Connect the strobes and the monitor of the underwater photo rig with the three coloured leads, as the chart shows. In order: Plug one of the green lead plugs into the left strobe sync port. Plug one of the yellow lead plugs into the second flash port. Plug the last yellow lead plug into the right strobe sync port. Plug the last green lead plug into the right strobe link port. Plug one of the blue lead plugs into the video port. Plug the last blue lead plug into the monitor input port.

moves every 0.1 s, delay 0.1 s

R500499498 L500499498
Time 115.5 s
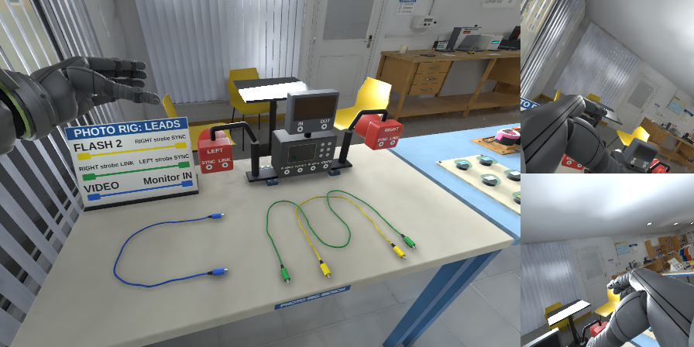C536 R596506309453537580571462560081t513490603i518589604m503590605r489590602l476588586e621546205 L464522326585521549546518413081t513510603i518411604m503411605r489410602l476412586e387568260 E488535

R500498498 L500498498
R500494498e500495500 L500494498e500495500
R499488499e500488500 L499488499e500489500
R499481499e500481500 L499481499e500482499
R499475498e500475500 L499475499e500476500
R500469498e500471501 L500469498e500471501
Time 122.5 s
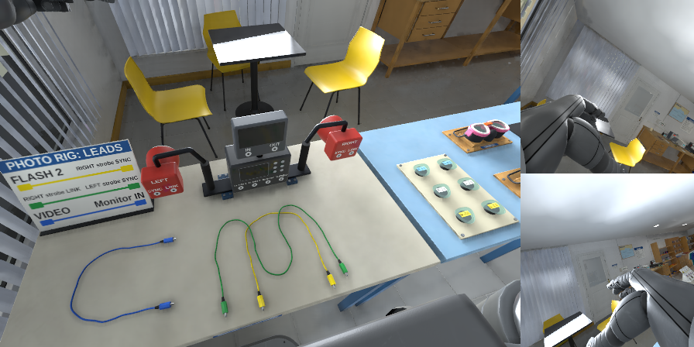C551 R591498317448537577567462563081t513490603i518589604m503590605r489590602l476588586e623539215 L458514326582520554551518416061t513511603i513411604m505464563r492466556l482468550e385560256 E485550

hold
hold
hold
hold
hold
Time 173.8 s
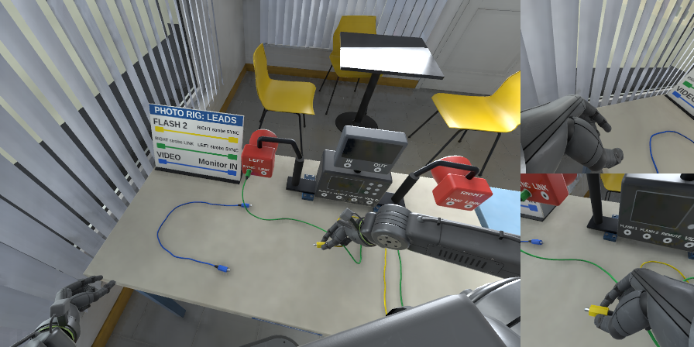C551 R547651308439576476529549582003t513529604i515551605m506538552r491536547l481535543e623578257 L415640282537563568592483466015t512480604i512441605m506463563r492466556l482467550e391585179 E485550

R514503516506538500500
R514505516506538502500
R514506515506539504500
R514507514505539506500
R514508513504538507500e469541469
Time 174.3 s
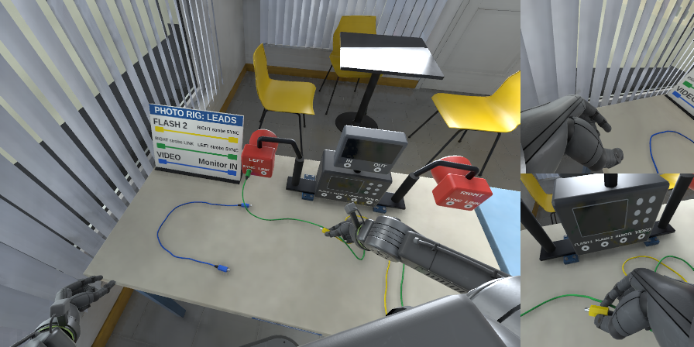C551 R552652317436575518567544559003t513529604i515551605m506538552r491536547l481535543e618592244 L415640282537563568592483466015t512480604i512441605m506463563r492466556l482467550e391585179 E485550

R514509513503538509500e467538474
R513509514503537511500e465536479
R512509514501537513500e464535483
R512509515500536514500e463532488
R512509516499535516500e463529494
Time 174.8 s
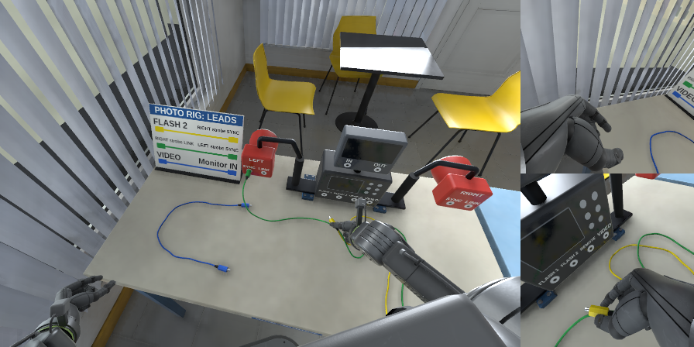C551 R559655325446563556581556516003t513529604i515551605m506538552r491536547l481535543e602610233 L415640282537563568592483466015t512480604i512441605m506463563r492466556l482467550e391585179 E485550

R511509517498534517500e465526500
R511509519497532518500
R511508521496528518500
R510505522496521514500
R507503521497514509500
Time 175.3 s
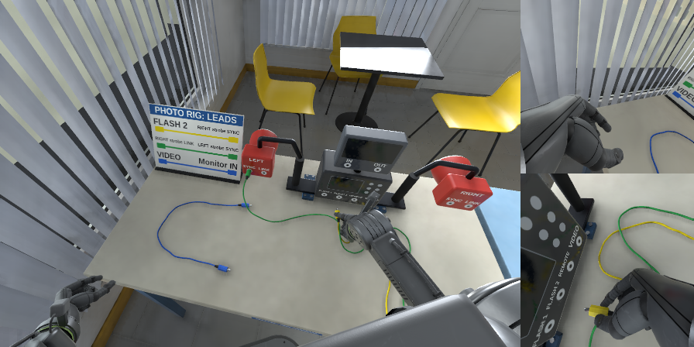C551 R564658333459554573566573483003t513529604i515551605m506538552r491536547l481535543e591618234 L415640282537563568592483466015t512480604i512441605m506463563r492466556l482467550e391585179 E485550

R505501514
R502500507500503502500t501510497i500490497
Rt500505499i499494499
hold
Rt500507498i501492498m500500501
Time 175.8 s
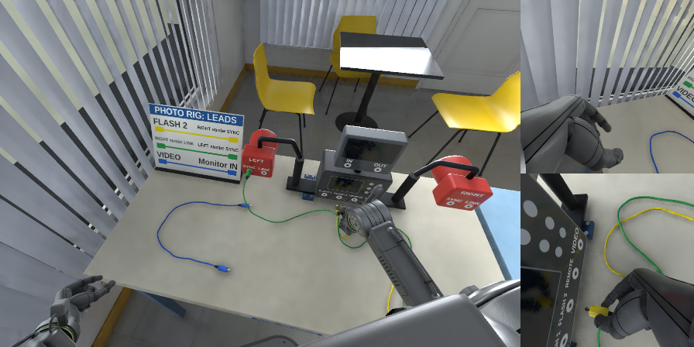C551 R565659338463553576560576476004t513528604i513551605m506538552r491536547l481535543e587621239 L415640282537563568592483466015t512480604i512441605m506463563r492466556l482467550e391585179 E485550

Rt501508498l500500501
hold
hold
hold
hold
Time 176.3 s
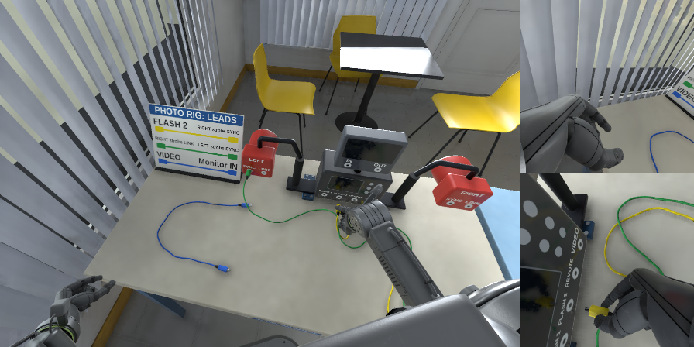C551 R565659338463553576560576476004t513528604i513551605m506538553r491536547l481535543e587621238 L415640282537563568592483466015t512480604i512441605m506463563r492466556l482467550e391585179 E485550

hold
hold
hold
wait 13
R502500504501500499500
R504499508503500499500
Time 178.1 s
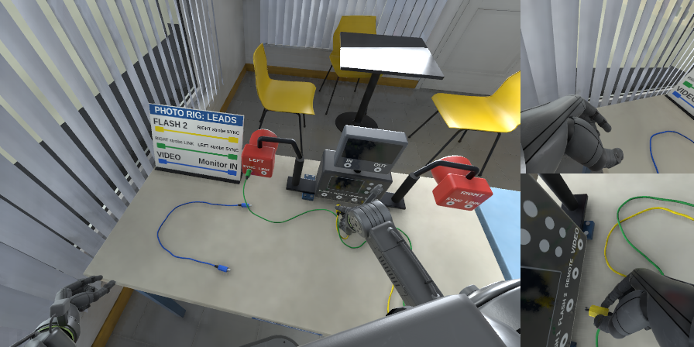C551 R565659338463553576560576476004t513528604i513551605m506538553r491536547l481535543e587621239 L415640282537563568592483466015t512480604i512441605m506463563r492466556l482467550e391585179 E485550

R505499511504500499500
R505499511504500499500e495503503
R504500510503500499500e491504503
R503499508e489505503
R502499508e492504504
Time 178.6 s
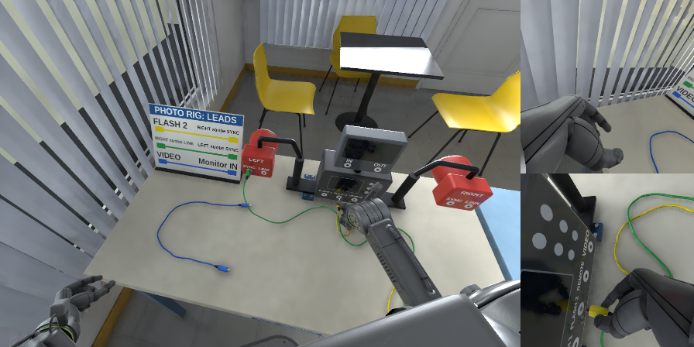C551 R567658342463550578561576480004t513528604i513551605m506538553r491536547l481535543e586622240 L415640282537563568592483466015t512480604i512441605m506463563r492466556l482467550e391585179 E485550

R502500506
R502500505
hold
Rt502510497i502490497
Rt502511497i502488496
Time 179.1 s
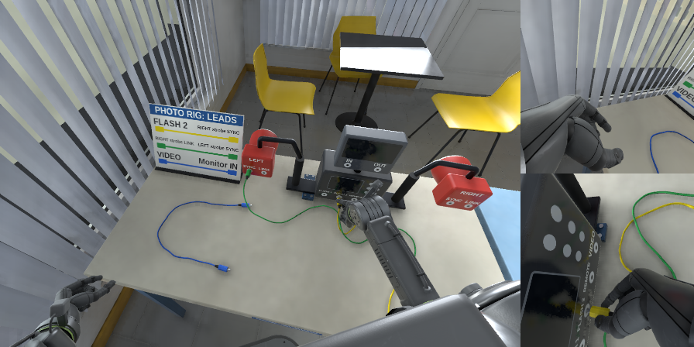C551 R568658344463550578561576480003t512528604i513551605m506538553r491536547l481535543e584623242 L415640282537563568592483466015t512480604i512441605m506463563r492466556l482467550e391585179 E485550

Rt502513496i502486495
Rt502515495i502485494m500500499l501500499
Rt504523491i505477490m499500500l501500500
Rt505527487i506473486
R500499502t505528487i506473486
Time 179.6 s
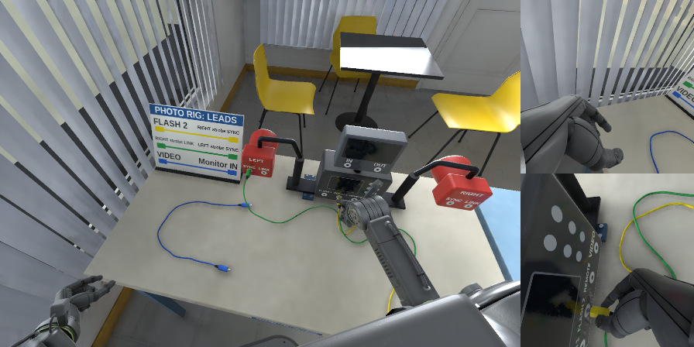C551 R568658344463550578561576480002t511530604i513550605m505538553r491536547l482535543e584623242 L415640282537563568592483466015t512480604i512441605m506463563r492466556l482467550e391585179 E485550

R499499503i506473486
R499498505i506472486m501500500
R500498506
R500498506
hold
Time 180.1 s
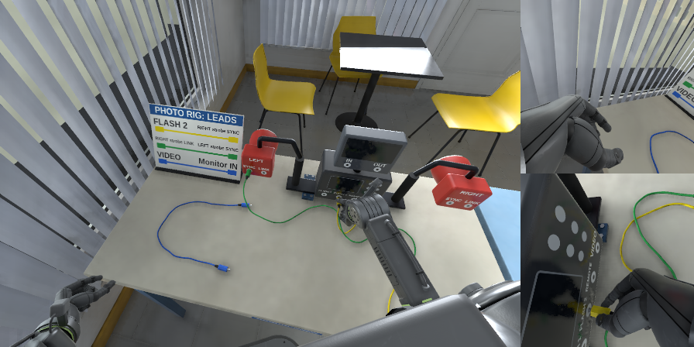C551 R567658345464550578561576480001t511531604i513551605m506538553r491536547l482535543e584623243 L415640282537563568592483466015t512480604i512441605m506463563r492466556l482467550e391585180 E485550

hold
hold
R499500506
R499499507
R499499508
R499499509
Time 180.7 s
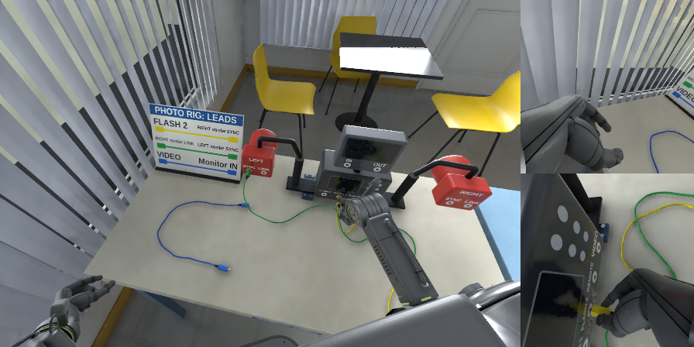C551 R567658346464550578561576479001t511531604i513551605m506538553r491536547l482535543e583623244 L415640282537563568592483466015t512480604i512441605m506463563r492466556l482467550e391585180 E485550

R499499510
R500499511
hold
hold
hold
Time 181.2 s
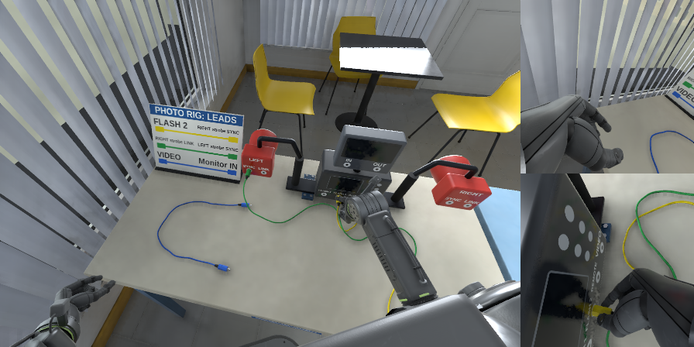C551 R567658347464551578561576479000t509532603i513552606m506538553r491536547l482535543e583623246 L415639282537563568592483466015t512480604i512441605m506463563r492466556l482467550e391585180 E485550

hold
Rt506526487i506469484
R498500504
R498500500
R498501498
R499501497
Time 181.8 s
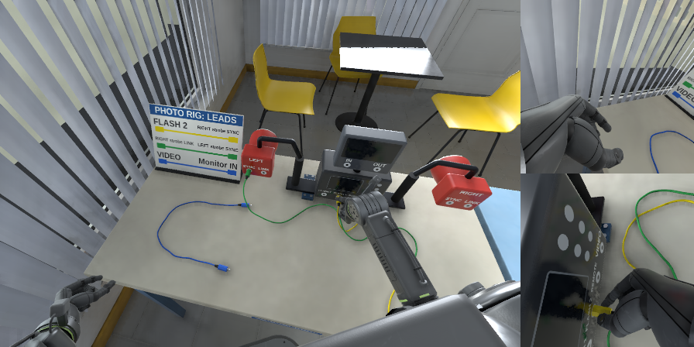C551 R567658347464550578561576479000t510532604i513552606m506538553r491536547l482535543e583623245 L415640282537563568592483466015t512480604i512441605m506463563r492466556l482467550e391585179 E485550

R499501497
R499501497
hold
hold
Rt504527487i505470485
Rt503519492i503478490m500500502r500499501l500499501
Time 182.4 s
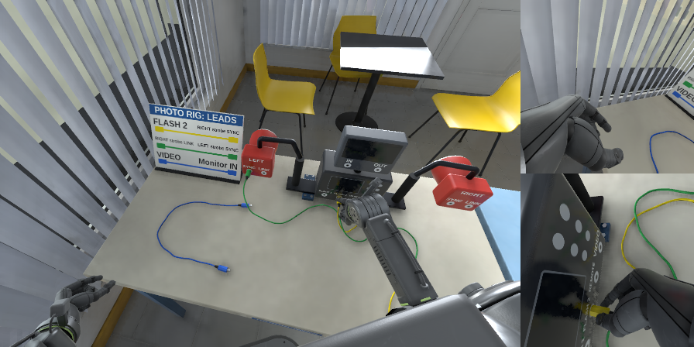C551 R567658346464550579561576480001t512531604i514551606m506538553r491536547l482535543e583623243 L415640282537563568592483466015t512480604i512441605m506463563r492466556l482467550e391585179 E485550

Rt502502498i501495497m499499506r501498505l501498504
Rt501490500i499506499r501498506l501498505
Rt500489501i498508500m500499507r500499503l500499503
Rt500489500i498509500r500500502
Rt500495500i499505500m500500502r500500502l500500501
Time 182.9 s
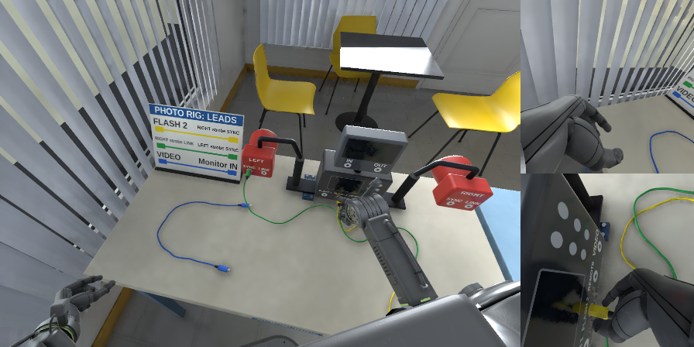C551 R567658345463550579561576480015t513520604i513559605m505536562r492534553l482533548e583623243 L415640282537563568592483466015t512480604i512441605m506463563r492466556l482467550e391585179 E485550

Rt500499500i500501500m500500501
R501499498r500500502l500500501
R502495492t500501500i500499500l500500501
R503490484501499499500t500501500l500500501
R499486474505495495500
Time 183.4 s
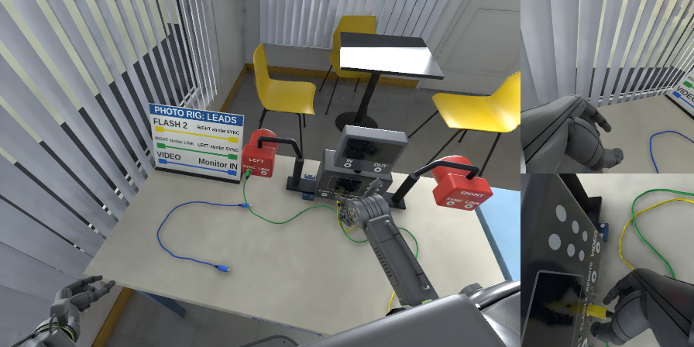C551 R567658344463550578561576480016t513519604i513560605m505536562r492534555l482533549e583623242 L415640282537563568592483466015t512480604i512441605m506463563r492466556l482467550e391585179 E485550

R494483468509490489500e505494461
R489484468514484483500e500493455
R487486471516480479500
R485489475516477478500
R483491477515475477500
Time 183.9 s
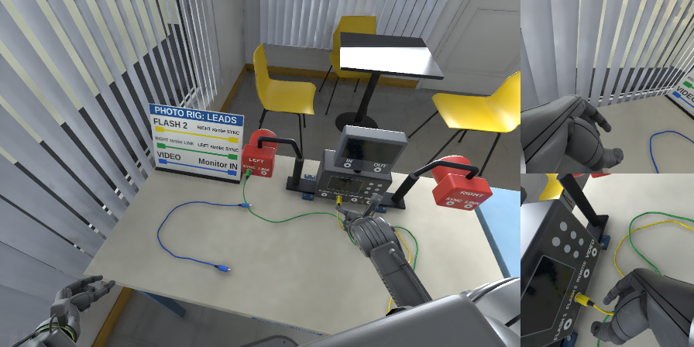C551 R564652333458546578577564503016t513520604i513560605m506536562r492534555l482533549e585621228 L415640282537563568592483466015t512480604i512441605m506463563r492466556l482467550e391585179 E485550

R482492479513473476500
R481492480512471476500e523480483
R481493482510470477500e528479491
R480493483508470478500e532478498
R480494484505469478500e534476507
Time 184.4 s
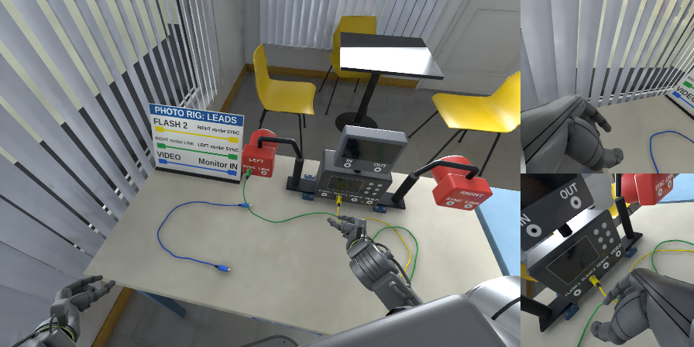C551 R555648323444551565583528549016t513520604i513560605m506536562r492534555l482533549e595611218 L415640282537563568592483466015t512480604i512441605m506463563r492466556l482467550e391585179 E485550

R479495485503469478500e537474516
R479495486501468479500e540471526
R479496487499467480500
R478496487497466482500
R478496488495466483500
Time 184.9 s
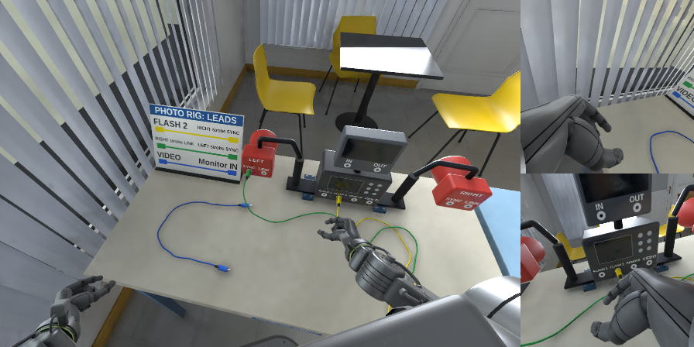C551 R545647317438569538557506582016t513520604i513560605m506536562r492534555l482533549e610600228 L415640282537563568592483466015t512480604i512441605m506463563r492466556l482467550e391586179 E485550

R477497488493465485500
R477497489492464486500
R477498489491464488500
R478498490490464489500
R478499490490463491500
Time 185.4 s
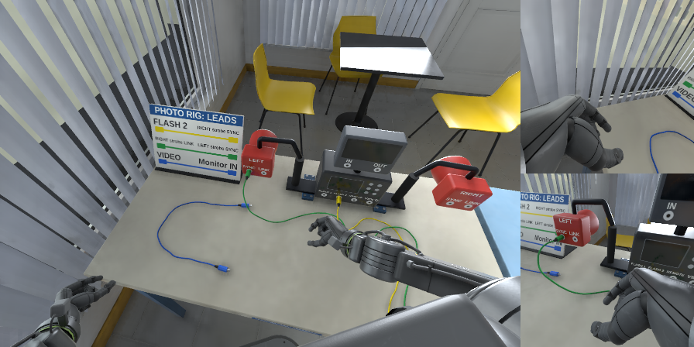C551 R536647311442582503516507598016t513520604i513560605m506536562r492534555l482533549e620589247 L415640282537563568592483466015t512480604i512441605m506463563r492466556l482467550e391586179 E485550

R479499491489463493500
R479500491489462496500
R478500492489462498500
R477501492490462501500
R476501491491462503500
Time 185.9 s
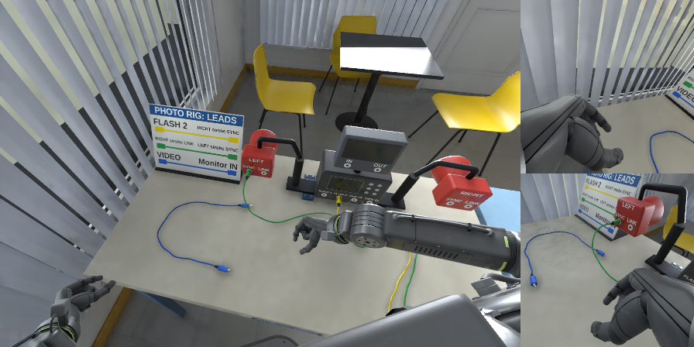C551 R528648306459584464465522591016t513520604i513560605m506536562r492534555l482533549e619582267 L415640282537563568592483466015t512480604i512441605m506463563r492466556l482467550e391586179 E485550

R476501491491462506500
R476500490492461508500
R476501490493461510500
R475501489495462512500
R476502489497463513500
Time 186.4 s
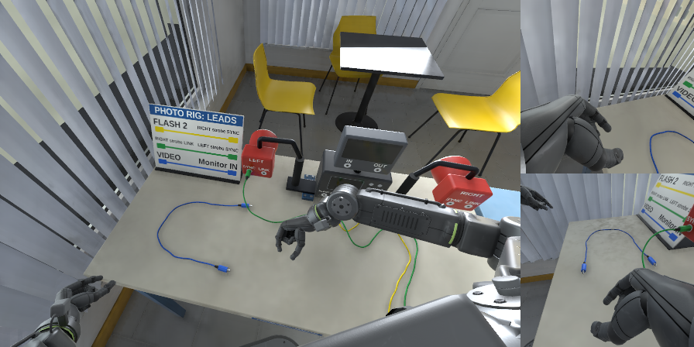C551 R518649300482575436418525552016t513520604i513560605m506536562r492534555l482533549e607592279 L415640281537563568592483466015t512480604i512441605m506463563r492466556l482467550e391586179 E485550

R476503488498464515500
R477503487499466516500
R478504485500468517500
R480503485501475514500
R483503486501483510500
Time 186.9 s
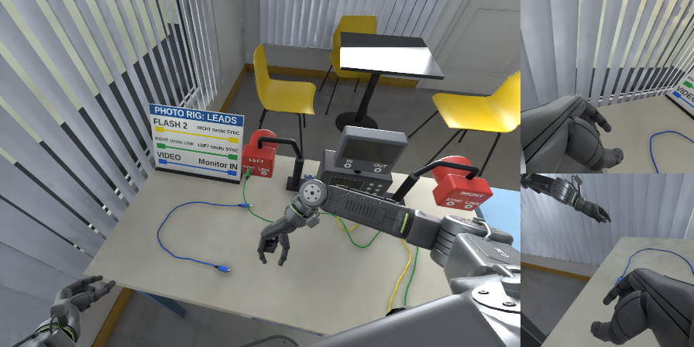C551 R509650295498571430400505507016t513520604i513560605m506536562r492534555l482533549e593602285 L415640281537563568592483466015t512480604i512441605m506463563r492466556l482467550e392585179 E485550

R488502491
R494501495501497503500
R499500498
hold
R501499499500500500500
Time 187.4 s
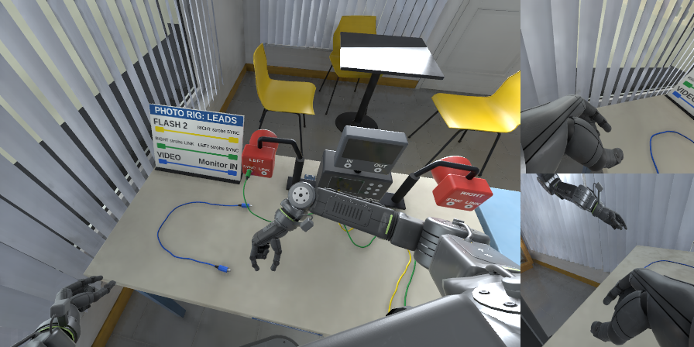C551 R506651293500572431400499500016t513520604i513560605m506536562r492534555l482533549e590604285 L415640281537563568592482466015t512480604i512441605m506463563r492466556l482467550e392585179 E485550

hold
B499497499
B496489494
B491477487
R505500499 B487465481
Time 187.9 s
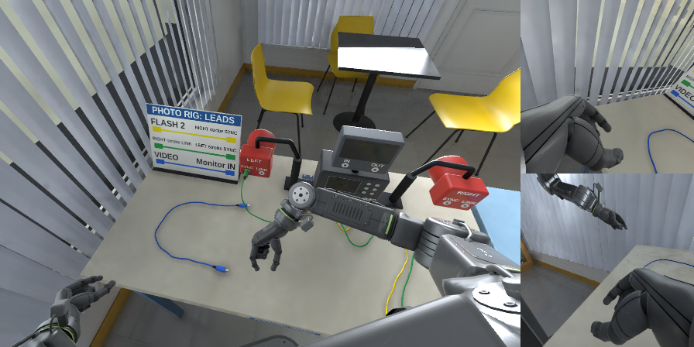C551 R508651293500572430400500500016t513520604i513560605m506536562r492534555l482533549e592604285 L416640281538563568592482466015t512480604i512441605m506463563r492466556l482467550e394585178 E485550

B483455476
B479447471
B477442468
B476440467
B476441467
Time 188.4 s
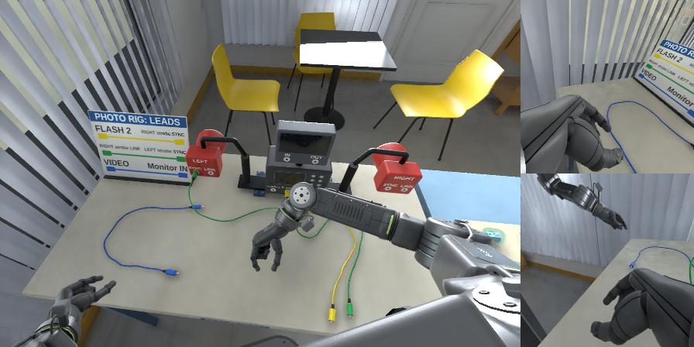C551 R506651293500572430400500500016t513520604i513560605m506536562r492534555l482533549e589604285 L415640281537563568592483466015t512480604i512441605m506463563r492466556l482467550e391585178 E485550

B477443468
B480448471
B483456476
B487466481
B492478488
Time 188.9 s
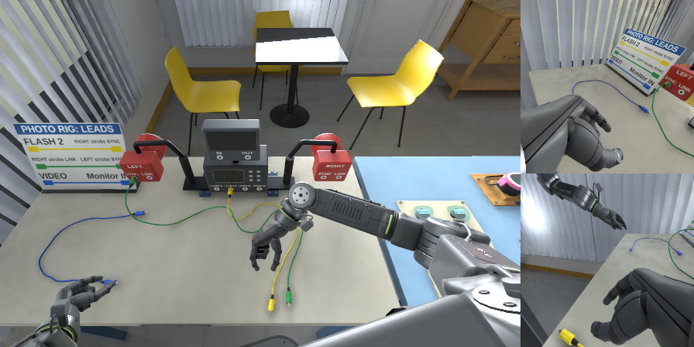C551 R506651293499572430400499500016t513520604i513560605m506536562r492534555l482533549e585604286 L414640281537563568592483466015t512480604i512441605m506463563r492466556l482467550e388586178 E485550

B496490494
hold
hold
hold
hold
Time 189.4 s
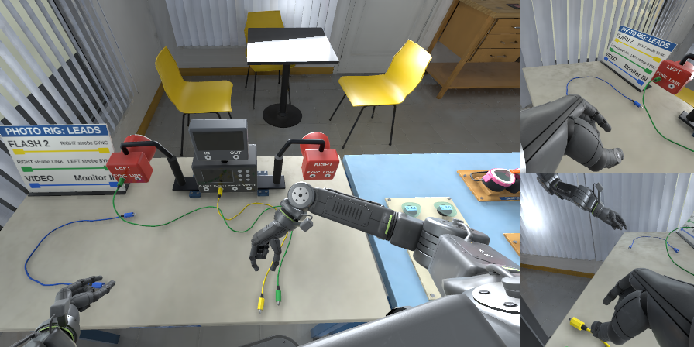C551 R507651293500572431400500500016t513520604i513560605m506536562r492534555l482533549e590604285 L415640282537563568592482466015t512480604i512441605m506463563r492466556l482467550e392585179 E485550

hold
R503501501500504500500
R503503503500509500500
R502510502500512500500
R502516499500512500500
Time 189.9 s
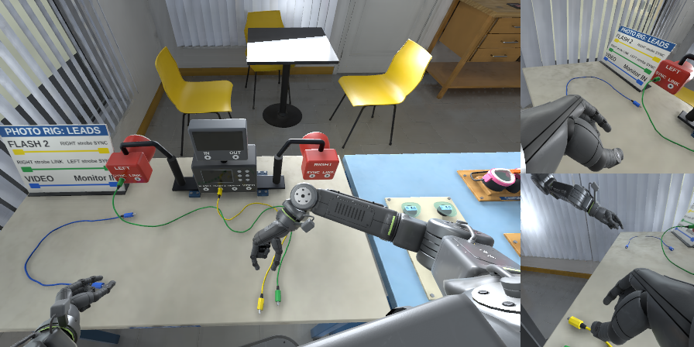C551 R507652294496572431400500506016t513520604i513560605m506536562r492534555l482533549e590604285 L415640281537563568592482466015t512480604i512441605m506463563r492466556l482467550e392585179 E485550

R502519496500509500500
R501517494
R501511495
R500506497
hold
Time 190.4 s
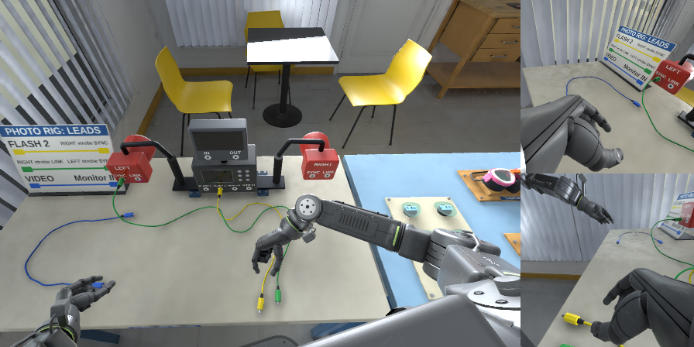C551 R507658292489572431401500515016t513520604i513560605m506536562r492534555l482533549e592606280 L415640282537563568592482466015t512480604i512441605m506463563r492466556l482467550e392585179 E485550

hold
hold
R499502488t500499500i500501500
R497506477
R494514466
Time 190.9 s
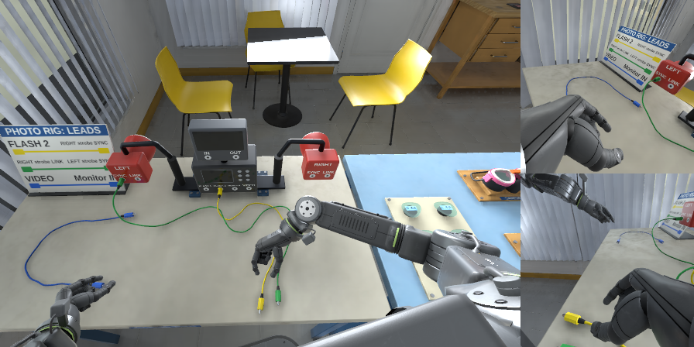C551 R506659291489572431401500515016t513519604i513560605m505536562r492534555l482533549e592606280 L415640281537563568592483466015t512480604i512441605m506463563r492466556l482467550e392585179 E485550

R494521461501499500500
R495524467
R496523477
R498518488
R500512494
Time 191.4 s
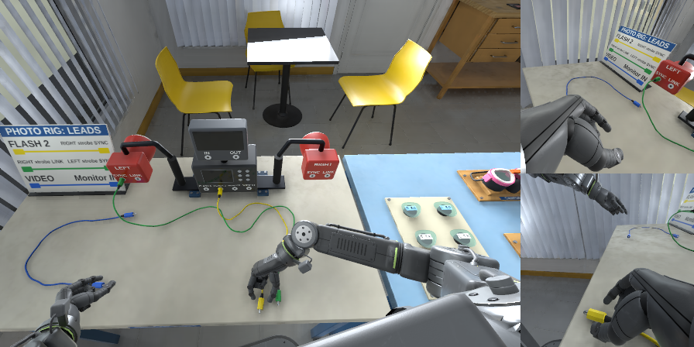C551 R504668278490572432401500514017t513519604i513561605m505536562r492534555l482533549e592611274 L415640282537563568592482466015t512480604i512441605m506463563r492466556l482467550e392586179 E485550

R501507497
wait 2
Rt499499500
Rt498499500
hold
R501500499t499504500i500496500
R501499499500501500500
hold
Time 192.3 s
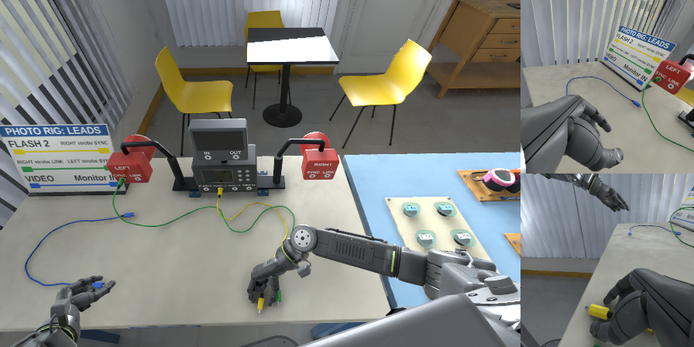C551 R504670278490572432401500514015t514520604i513559605m505536562r492534555l482533549e591611273 L415640282537563568592482466015t512480604i512441605m506463563r492466556l482467550e392586179 E485550

R501499499t499504500i500496500
R501499499500501501500t499504500i500496500
hold
Rt500504500i500496500
R500499499500500500500t500504500i500496500
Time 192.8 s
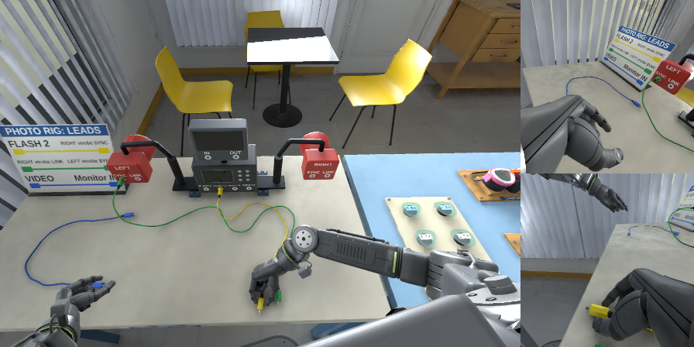C551 R504669277489572432401500516007t513525604i513554605m506536562r492534555l482533549e592611273 L415640282537563568592482466015t512480604i512441605m506463563r492466556l482467550e392585179 E485550

Rt500504500i500496500
Ri500497499
R501500500t501510496i502490496m500500498r500500498l501500499
Rt501518493i503483493m500500497l501500498
Rt502520492i504481492r500500497
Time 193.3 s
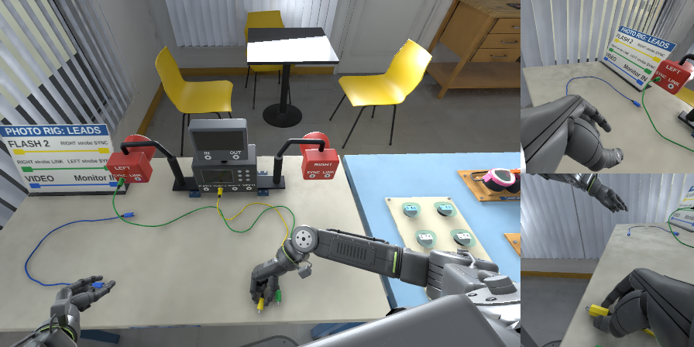C551 R504669277489572432401500516003t513528605i513551605m506536562r492534555l482533549e592611273 L415640282537563568592482466015t512480604i512441605m506463563r492466556l482467550e392585179 E485550

Rm500500497l501500498
Ri499481492m500500497r500500498l500500498
Ri491486494r500500498
Rt505515494i491487494m500500497r500500498l500500498
hold
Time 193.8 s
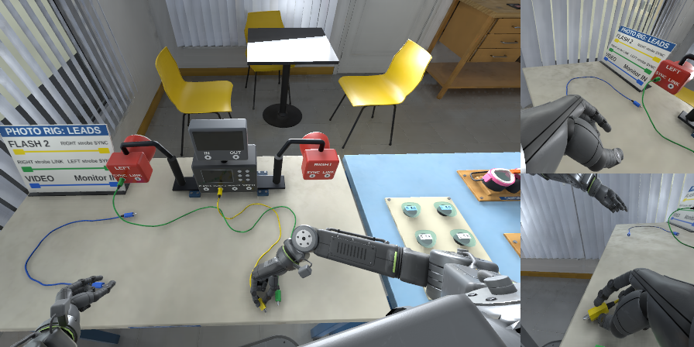C551 R504669278489572432401500516000t509532603i520550606m506536557r492534551l482533546e592611273 L415640282537563568592483466015t512480604i512441605m506463563r492466556l482467550e392586179 E485550

Ri499480491m500500497r500500498l500501498
hold
Rt503511496i499485494
R501500498t501503499i499495499m500500501r500500501l500499501
R501499499t500499500i499501500
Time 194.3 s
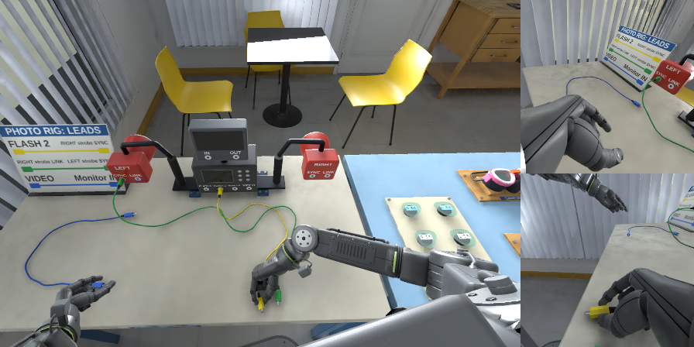C551 R504669278489572432401500516000t510532603i518551606m506536554r492534549l482534544e592611273 L415640282537563568592482466015t512480604i512441605m506463563r492466556l482467550e392586179 E485550

R501499499t500499500i500501500
R501496499t500498500i500502500
R501489499t500498500i500502500
R501481502t501493500i500506499m500500502r500500501l500500501
R503474515t502492501i498505500m500500504r500500502
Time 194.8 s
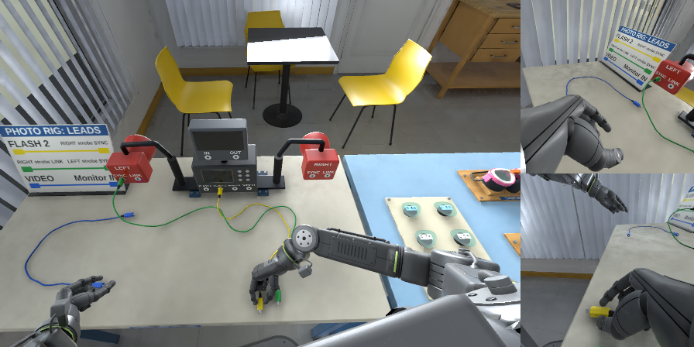C551 R504667277489572432401500516005t510528603i517555606m506536555r492534550l482533545e593610274 L415640282537563568592482466015t512480604i512441605m506463563r492466556l482467550e392585179 E485550

R505470528t502493501i497503500m500500505l500500501
R507472538m500500505r500500502l500500501
R507478538t501498500i498500499l500500501
R505486527r500500502l501500501
Rl501500501
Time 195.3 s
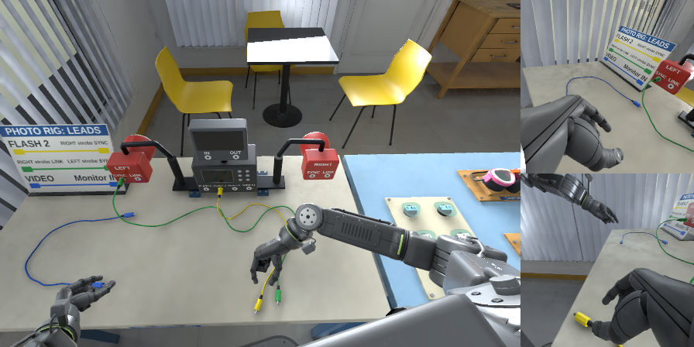C551 R506657290489572432401500516015t512520604i514559605m506536562r492534553l482533547e593606279 L415640281537563568592483466015t512480604i512441605m506463563r492466556l482467550e392585179 E485550

Ri499500500r500500502l500500501
Rl500500501
Rl500500501
Rt500499500l500500501
R499502495500501500500l500500502
